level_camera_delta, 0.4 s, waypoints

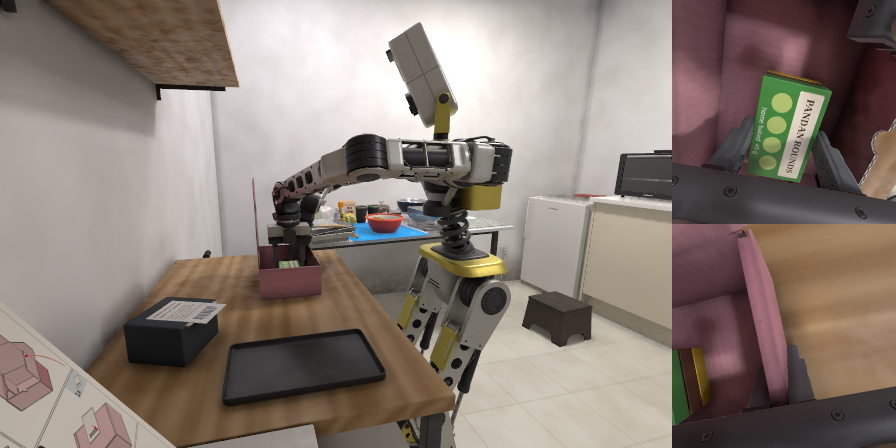R -163 331 1016, -38 92 -10, -23 0 97, 9. L -132 297 878, 0 100 0, 97 0 23, 59. Base. Camera 1202, 0 20 98, 100 0 0

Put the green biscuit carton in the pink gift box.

R500501500499500501491 L500504499500500500514 B500500500
